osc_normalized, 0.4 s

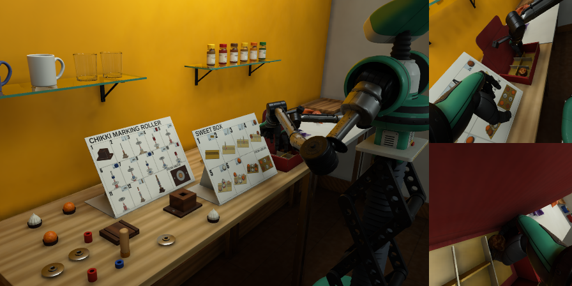R 512 -168 34, -5 1 -100, 71 -70 -4, 23, tips 15 20 124, 15 71 125, 6 45 63, -10 43 56, -22 41 51. L 402 139 173, -4 -14 -99, -73 68 -7, 38, tips 15 -10 124, 15 -84 126, 6 -43 74, -10 -41 66, -22 -39 59. Base. Camera -319 1431 660, 60 -74 -32, -77 -64 3

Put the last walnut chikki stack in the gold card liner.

[0.000, 0.001, 0.004, 0.000, 0.000, 0.000, 0.42, -0.001, -0.023, 0.000, 0.000, 0.023, 0.000, 0.000, 0.000, 0.000, 0.000, 0.000, 0.000, 0.000, 0.000, 0.000, 0.000, 0.000, 0.000, 0.000, 0.000, 0.000, 0.19, 0.000, 0.000, 0.000, 0.000, 0.000, 0.000, 0.000, 0.000, 0.000, 0.000, 0.000, 0.000, 0.000, 0.000, 0.000, 0.000, 0.000, 0.000]
